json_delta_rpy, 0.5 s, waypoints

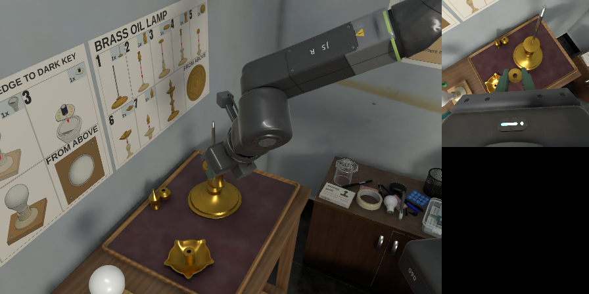R 558 -232 204, 27 -50 -82, -88 -48 0, 25. Camera 615 351 693, -9 -80 -59, -99 11 0

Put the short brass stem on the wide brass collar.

{"arm": {"position": {"x": -0.2, "y": -117.6, "z": 88.8}, "rotation": {"roll": 0.0, "pitch": -0.1, "yaw": -12.1}, "grip": 0.00}}
